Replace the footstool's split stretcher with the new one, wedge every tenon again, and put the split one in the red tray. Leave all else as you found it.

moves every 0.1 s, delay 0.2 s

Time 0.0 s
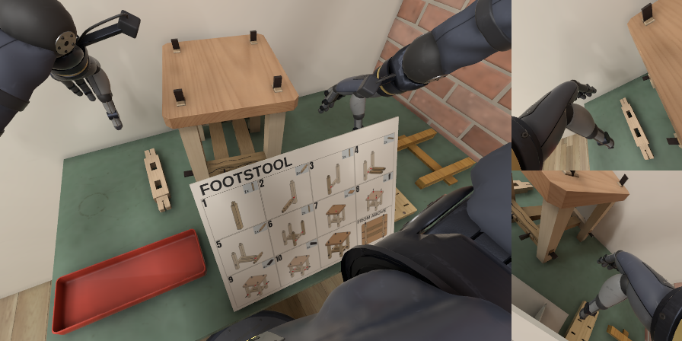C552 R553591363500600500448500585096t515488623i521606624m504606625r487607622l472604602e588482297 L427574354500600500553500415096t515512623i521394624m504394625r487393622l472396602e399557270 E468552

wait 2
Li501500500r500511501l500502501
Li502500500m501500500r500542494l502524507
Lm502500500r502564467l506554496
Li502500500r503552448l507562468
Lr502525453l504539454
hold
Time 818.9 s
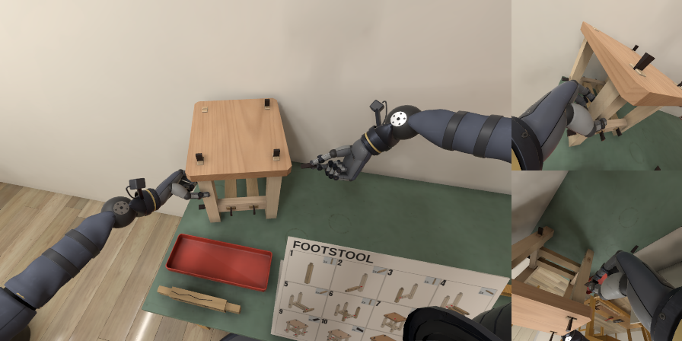C551 R542620357405529505529595493000t515538625i516555626m507545563r490542556l478542551e624551295 L467636350590543506507500400017t516474624i516430625m506455563r490457556l478458551e392605251 E489551

R494541507507504504500
R498526504505503503500
R500509501
R501500500
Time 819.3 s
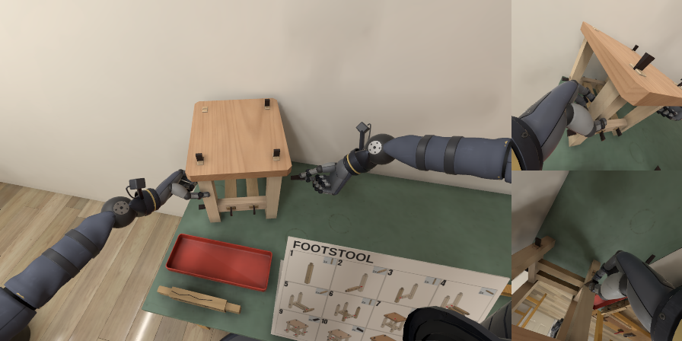C551 R538639360405528513528596500000t515538625i516555626m507545563r490542556l478542551e620559300 L467636350590543506507500400017t516474624i516430625m506455563r490457556l478458551e393605251 E489551

hold
hold
hold
R503519498502498506500
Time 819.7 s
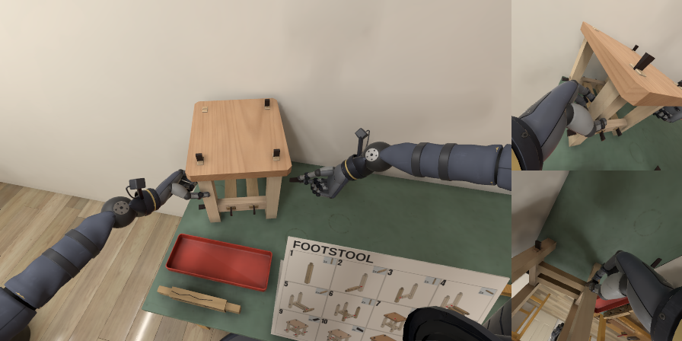C551 R538641361405527515528596501000t515538625i516555626m507545563r490542556l478542551e619560300 L467636350590543506507500400017t516474624i516430625m506455563r490457556l478458551e393605251 E489551

R505538497502496511500
R506544492500494512500
R503537490498493512500
R499528488496492510500
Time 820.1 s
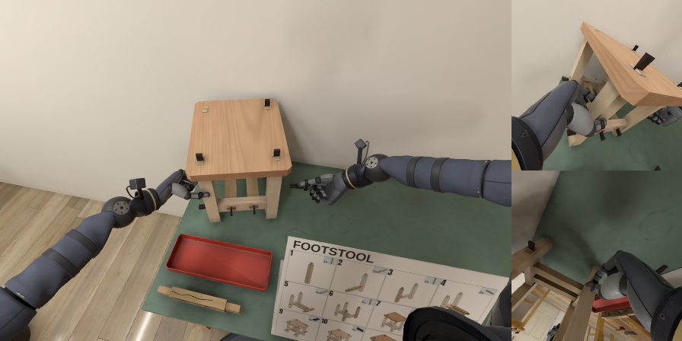C551 R539651360402517512518598504000t515538625i516555626m507545563r490542556l478542551e618568299 L467636350590543507507500400017t516474624i516430625m506455563r490457556l478458551e393605251 E489551

R494521489496494507500e487528497
R487511491498500503500e494519494
R482505492500505500500
R487499496500505500500
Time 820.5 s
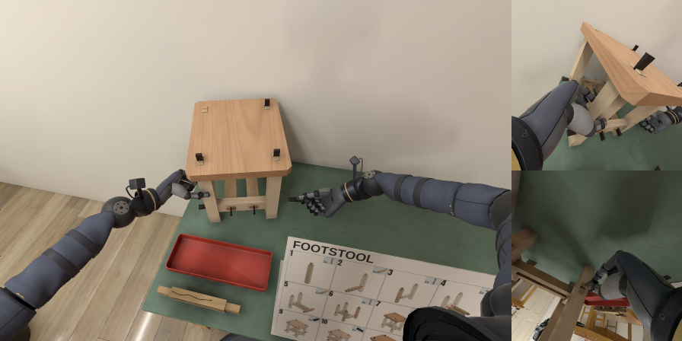C551 R538662355400505502505600500000t515538625i516555626m507545563r490542556l478542551e613582297 L467636350590543506507500400017t516474624i516430625m506455563r490457556l478458551e392605251 E489551

hold
hold
hold
R499500500
R497500500499501500500
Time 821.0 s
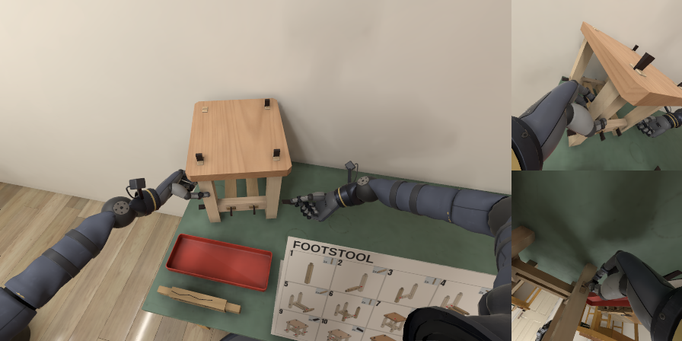C551 R534662354400505507505600499000t515538625i516555626m507545563r490542556l478542551e613584296 L467636350590543506507500400017t516474624i516430625m506455563r490457556l478458551e393605251 E489551

R495501500499501501500
R495501500499501501500
R496500499499500501500
R496499499
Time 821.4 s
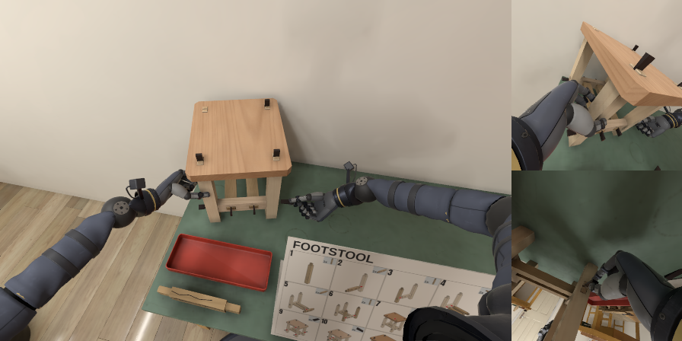C551 R532662354400504508504600498000t515538625i516555626m507545563r490542556l478542551e612585296 L467637350590543506507500400017t516474624i516430625m506455563r490457556l478458551e393605251 E489551

R496500500
R496500500
R497500499
R497499499
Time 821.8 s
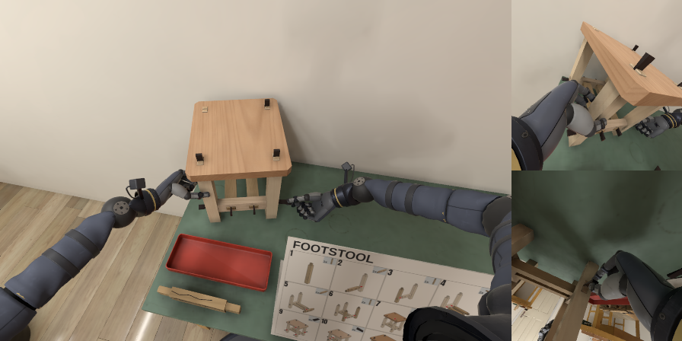C551 R531662354400503508503600497000t515538625i516555626m507545563r490542556l478542551e611586296 L467636350590543506507500400017t516474624i516430625m506455563r490457556l478458551e393605251 E489551

R496500500500498500500
R496500503500495500500
R496500504500492500500
R496499504500491500500
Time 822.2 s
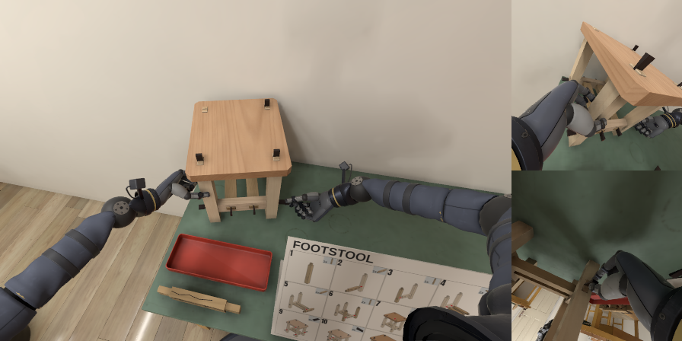C551 R529662354400503506503600497000t515538625i516555626m507545563r490542556l478542551e611586297 L467636350590543506507500400017t516474624i516430625m506455563r490457556l478458551e392605251 E489551

R497499503500493500500
R498500502500496500500
R500500500
hold
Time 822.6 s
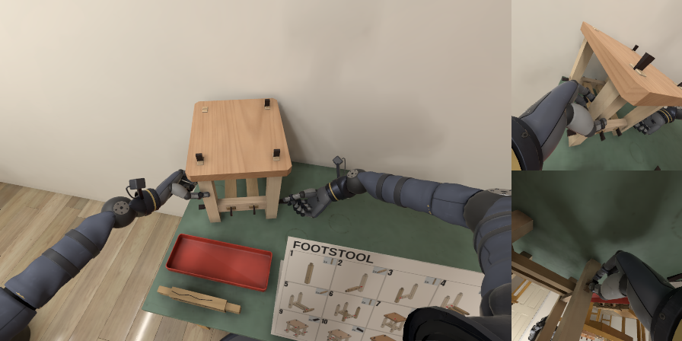C551 R528662355400503495503600498000t515538625i516555626m507545563r490542556l478542551e606587300 L467637350590543506507500400017t516474624i516430625m506455563r490457556l478458551e393605251 E489551

hold
R498500500t502517493i503483493m500500502r500500501l501500501
R495500500t504528487i506473486
R494500499t505534482i507466481m500500501
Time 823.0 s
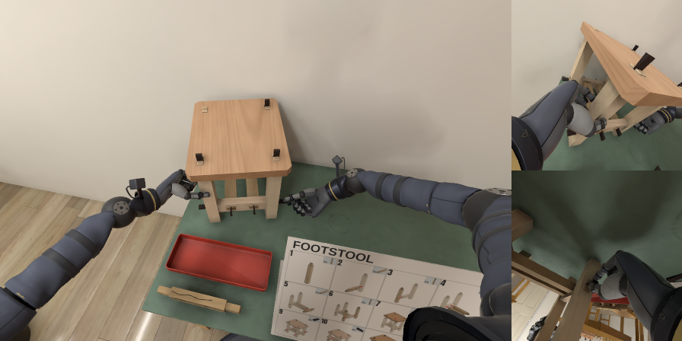C551 R528662355400503494504600498000t515538625i516555626m507545563r490542556l478542551e606587301 L467636350590543506507500400017t516474624i516430625m506455563r490457556l478458551e393605251 E489551

R495500499i507466480m500500499
R495500499r500501499l500500499
R495500499 Lt505474491
R495500499m500500499
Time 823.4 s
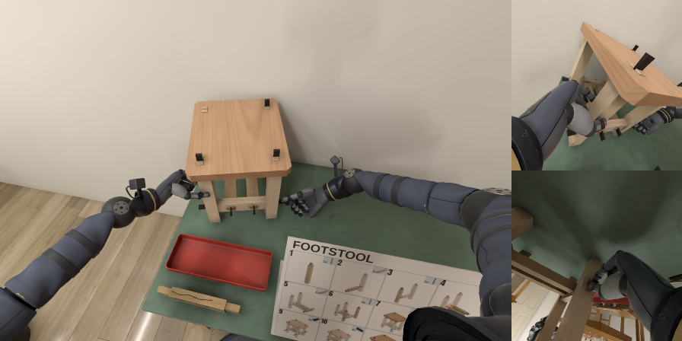C551 R526662355400503494504600498000t515540624i516554625m507545564r490542557l479542552e605587301 L467636350590543506507500400017t516474624i516430625m506455563r490457556l478458551e392605251 E489551

R494500499
hold
hold
hold
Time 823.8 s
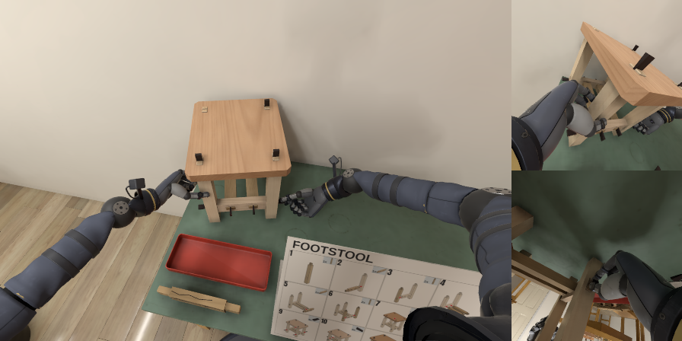C551 R525662355400504494504600498000t515540624i517554625m507545563r490543556l478542551e605588301 L466637350590543507507500400017t516474624i516430625m506455563r490457556l478458551e392605251 E489551

R500500500500500500500
hold
hold
hold
R500500500
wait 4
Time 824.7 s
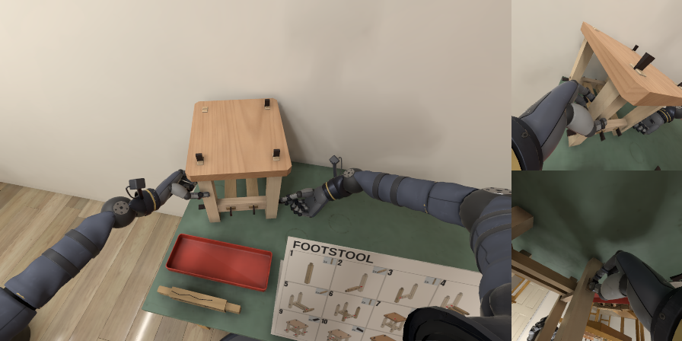C551 R526662355400504494504600498000t515540624i517554625m507545563r490543556l478542551e605587301 L467637350590543506507500400017t516474624i516430625m506455563r490457556l478458551e393605251 E489551

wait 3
Rt504528487i505473486
Rt502511496i502489496
Rt500499500i500501500
Rt500498500i500502500
Rt500497500i499503500
Rt500497500i499504500
Rt500491500i499509500m500498503r500500503l501498502
Rt500493500m500499507r500498506l500498505
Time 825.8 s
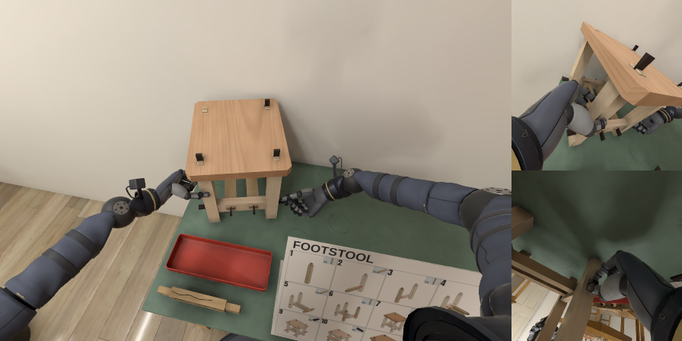C551 R525662355400504494504600498000t515537624i517556626m507545563r490543556l478542551e605588301 L467637350590543506507500400017t516474624i516430625m506455563r490457556l478458551e393605251 E489551

Ri499505500m500500506r500499504l500499504
Rm500500504r500498505l500499503
Rm500500502r500498504l500500502
Rm500500502
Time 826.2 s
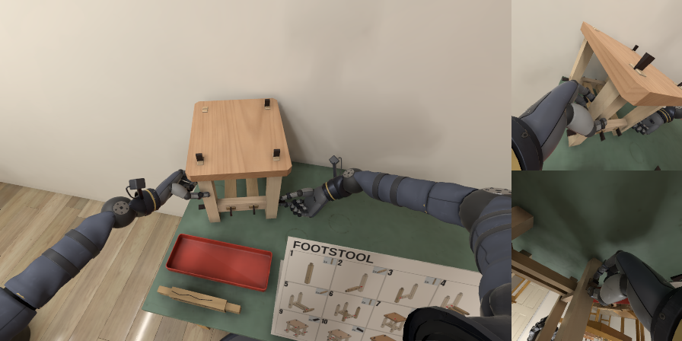C551 R525662355400504494504600498010t515529624i515565626m507543569r490542561l478540555e605588301 L467637350590543506507500400017t516474624i516430625m506455563r490457556l478458551e393605251 E489551

Rm499500502r500500502l501500502
Rm499500502r500500502l501500502
Rm500500502
Rm500500502l500500502 Lt503479494i502522493
Rm500500502 Lt501492498i500509498
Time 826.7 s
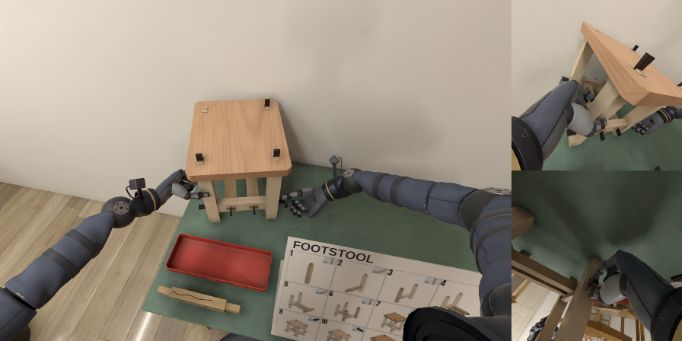C551 R525662355400504494504600498010t515529624i515565626m506543572r490540566l479539558e605588301 L467637350590543506507500400017t516474624i516430625m506455563r490457556l478458551e393605251 E489551

Lt500501500i500499500
Lt501502500i501498500
Lt501503500i501497500
Lt501503500i501496500
Lt500512500i500489500m500501505r500501502l500501501
Lt499511500i499492500m500502507r500502506l501502505
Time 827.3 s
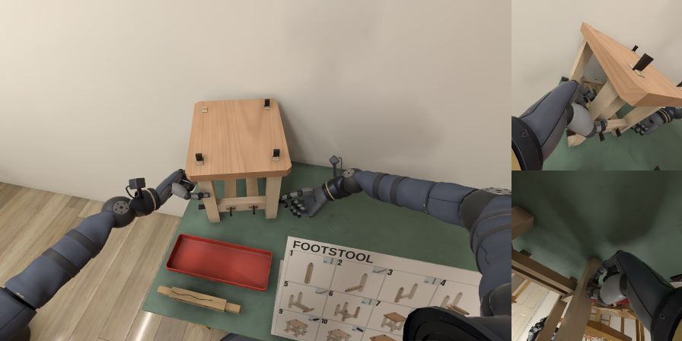C551 R525662355400504494504600498010t515529624i515565626m506543574r490540566l479539560e605588301 L467636350590543506507500400022t516477624i516426625m506455563r490457556l478458551e393605251 E489551

Lm500501508r500501505l500502504
Lt499503500m500500506r500501503l501501506
Lm500500504r501502504
Lm500500503l501501504
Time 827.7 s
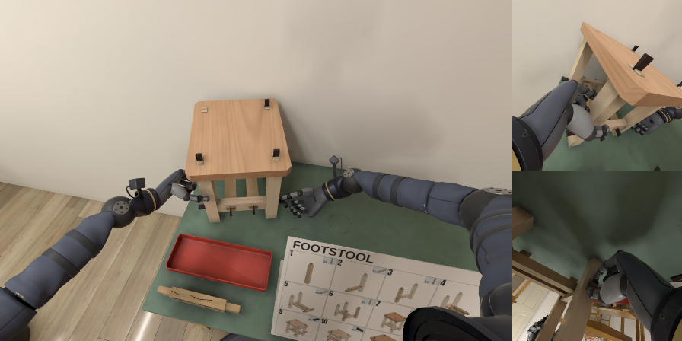C551 R525662355400504494504600498010t515529624i515565626m506543574r490540566l479539560e605588301 L467636350590543506507500400036t516488624i515418625m507457570r490459561l478460555e392605251 E489551

Lr500501503l500500502
Ll500500501
Lr500499501
Lr500499501
Lr500499501
R501500500 L498499500t500497500i500504500
R509500500 L489495499t500488500i500512500
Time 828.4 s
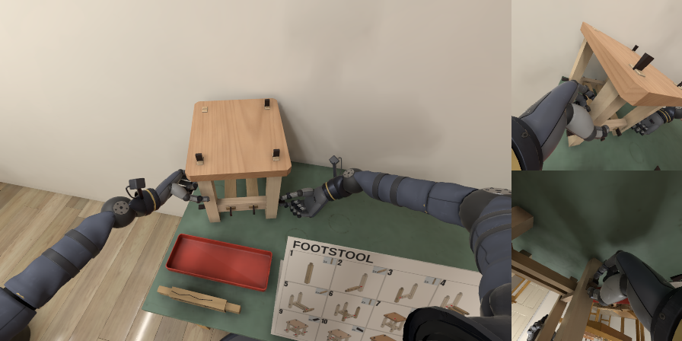C551 R525662355400504494504600498010t515529624i515565626m506543574r490540566l479539560e605588301 L467636350590543506507500400037t515489624i515418625m506457574r490460565l478461559e392605251 E489551

R518500500499500500500 L478490498i500512500
R522497504499502499500 L471486498t500489500i500512500
R519494510499504498500 L471487498499499499500t500491500i500501500
R512490520499509496500 L477494504495497496500t500495499i500507499
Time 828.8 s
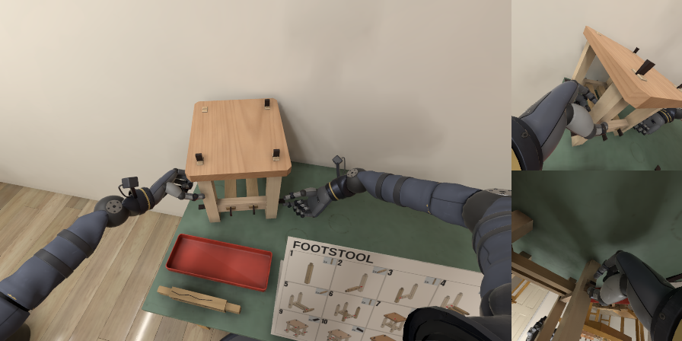C551 R529662355400504494504600497010t515529624i515565626m506543574r490540566l479539560e606587300 L462634350590543507507500400023t515480624i515427625m507457574r490460566l479461559e390604249 E489551

R504487528499514494500 L485501512491494493500t500501500i500502500
R499486533499516494500 L489506518488492491500t500498500i500504500
R497487534500517495500 L491509519487491491500t500494499i500504499
R495488533500517496500e495487512 L492510519487490491500t502479494i503518494m500500497r500500498l500500498
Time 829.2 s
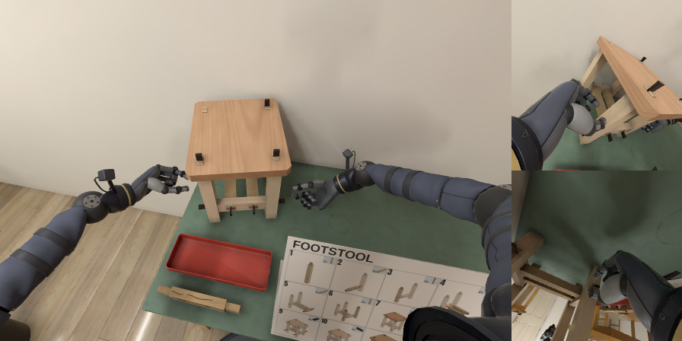C551 R535658364401509507509599495010t515529624i515565626m506543574r490540566l479539560e609583301 L452631352592538508512493401013t515473624i515434625m507457574r490460566l479461559e388601249 E489551

R495490533500518497500e493488513 L491510519487489491500t500498500i500502500m499500500r500500501l501500500
R496493531500518498500e491492513 L491510520486489491500t501492498i501508498m500500499r500500499l500500499
R497496529500518499500e490493512 L492510520486490491500t499511503i498490503m500500502r500500501l500500501
R496497531500518500500 L493510519487490491500
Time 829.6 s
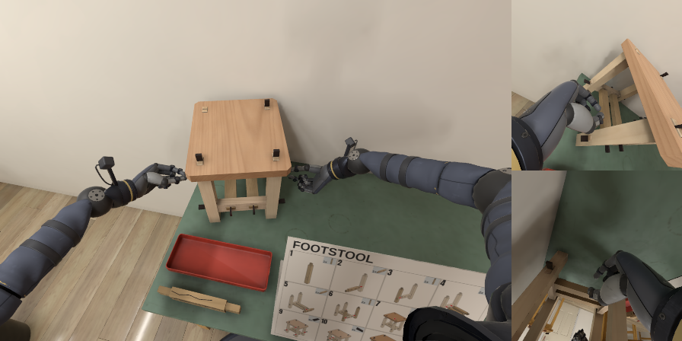C551 R533654379406515532513599492010t515529624i515565626m506543574r490540566l479539560e607578306 L448635361595527515523472407000t516461621i517445622m506457572r490460565l479461558e390601254 E489551

R496499532501518501500 L493511519487490491500
R494501532502516501500 L493510519487489491500i499497501
R494502531503513501500 L494510519487489491500
R494502527503510501500 L495510519487489490500e507494518
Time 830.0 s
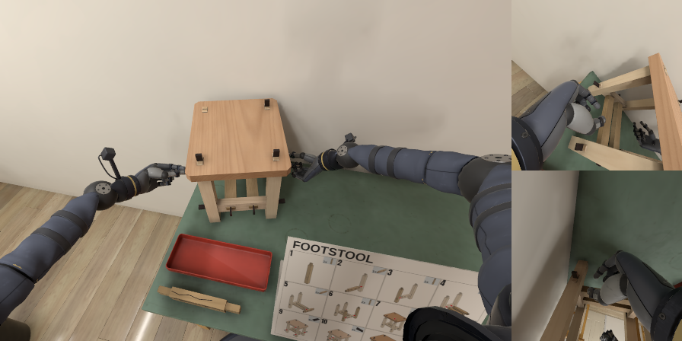C551 R532653393418515555511599489010t515529624i515565626m506543574r490540566l479539560e601576311 L445639369595518525530450419009t515470624i515436625m506457574r490460566l478461559e393600260 E489551

R495502522503508500500 L497510519487489490500
R496502513 L498510518488489491500
R498500505501502500500 L499510517488489491500
L499509517488489490500
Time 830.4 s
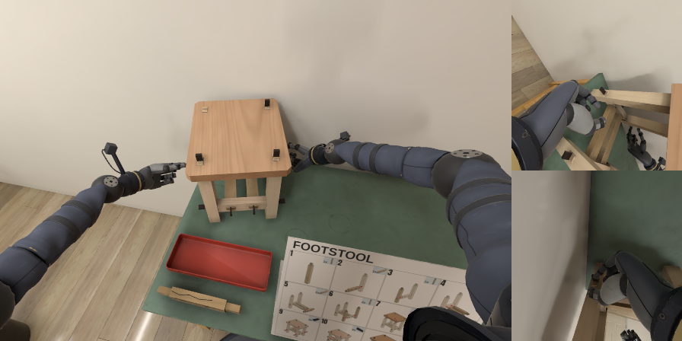C551 R530653405427512568508599491010t515529624i515565626m506543574r490540566l479539560e592578315 L443643378592510537533431436011t515472624i515435625m506457574r490460566l478461559e396598268 E489551

R501500499 L500508517488489490500
L501508516488489490500
L502508515488489490500
L502508514488488490500
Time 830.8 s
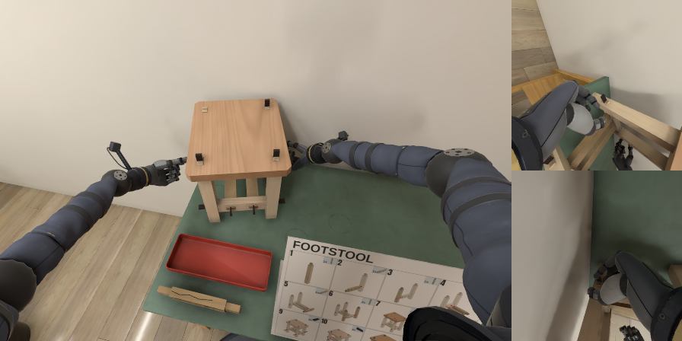C551 R529653407429511569508599492010t515529624i515565626m506543574r490540566l479539560e591579316 L442647386586504550531416454011t515472624i515435625m506457574r490460566l478461559e402597275 E489551

L503507514489488490500
L503506513489488490500
L503506512489488490500
L503506511489488490500
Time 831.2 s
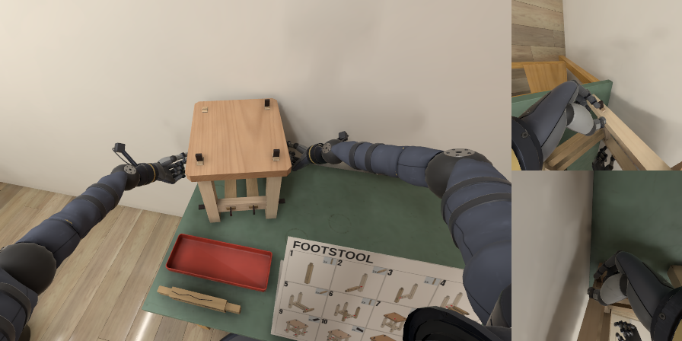C551 R530654406429511569508599492010t515529624i515565626m506543574r490540566l479539560e591579316 L443650393577502564523406474011t515472624i515435625m506457574r490460566l478461559e408596281 E489551

L505506510489488490500
L505504509489487490500
L504504508489488491500
L502502506493492494500
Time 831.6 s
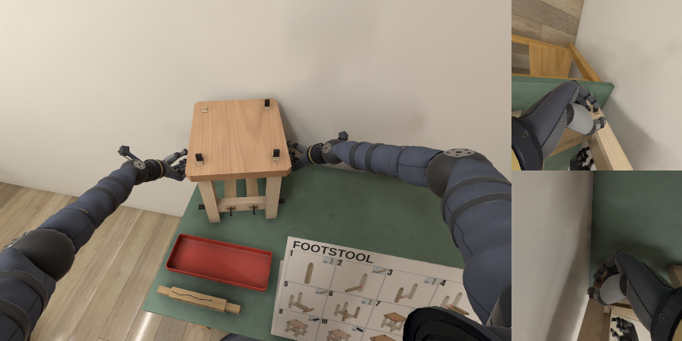C551 R530654406429511569508599492010t515529624i515565626m506543574r490540566l479539560e591579316 L444653398565502576511401493011t515472624i515435625m506457574r490460566l478461559e415594286 E489551

hold
hold
hold
hold
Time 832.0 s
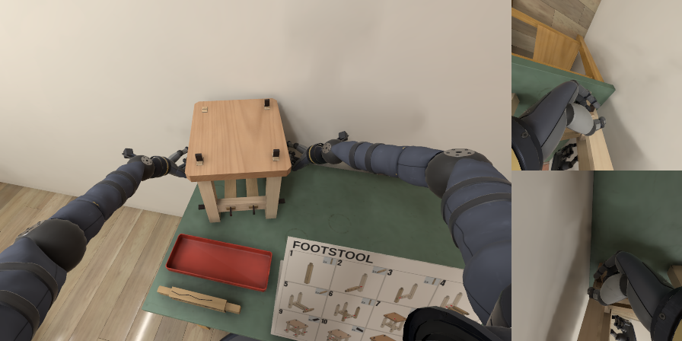C551 R529654406429511569508599492010t515529624i515565626m506543574r490540566l479539560e591579316 L445654401556505583502400505011t515472624i515435625m506457574r490460566l478461559e418592289 E489551

hold
R500504500e500504501 L501505500e498503501
R500512500e500512501 L500512500e498511501
R500519500e500518500 L500519500e499518500
R500520500e500520500 L500520500e499520500
